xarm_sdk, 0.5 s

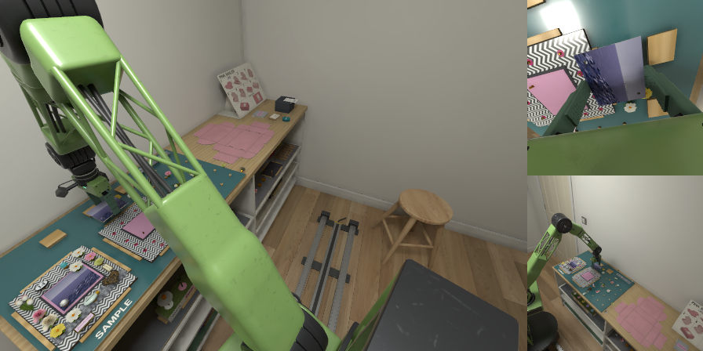R 803 94 66, 1 0 -100, 96 29 1, 91. Base. Camera -2 131 671, 52 -58 -63, -74 -67 0
arm.set_servo_cartesian([803.2, 93.6, 65.8, 179.4, -0.1, 106.8])
arm.set_gripper_position(743)
base.move(0.0, 0.0, 0.0)

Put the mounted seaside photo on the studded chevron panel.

arm.set_servo_cartesian([688.6, 34.7, 64.2, 179.8, -0.1, 106.8])
arm.set_gripper_position(696)
base.move(-0.1, 0.1, 0.0)
